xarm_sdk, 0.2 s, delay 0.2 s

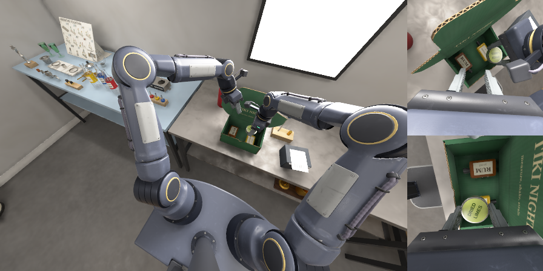R 523 -24 141, 4 13 -99, 100 0 4, 56. L 539 88 233, 13 -40 -91, -64 -73 24, 40. Base. Head 25 57. Camera 36 31 733, 49 23 -84, 43 -90 0
right.set_servo_cartesian([522.8, -24.0, 140.6, 177.9, -7.3, 90.0])
right.set_gripper_position(433)
left.set_servo_cartesian([539.3, 88.0, 233.4, 165.5, -20.4, -35.8])
left.set_gripper_position(311)
base.move(0.0, 0.0, 0.0)
head.move(25.3, 57.3)

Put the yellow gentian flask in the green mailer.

right.set_servo_cartesian([537.5, 11.9, 126.1, 180.2, -5.9, 90.2])
right.set_gripper_position(375)
left.set_servo_cartesian([567.8, 167.6, 249.2, 159.9, -27.4, -53.0])
left.set_gripper_position(241)
base.move(0.0, 0.2, 0.0)
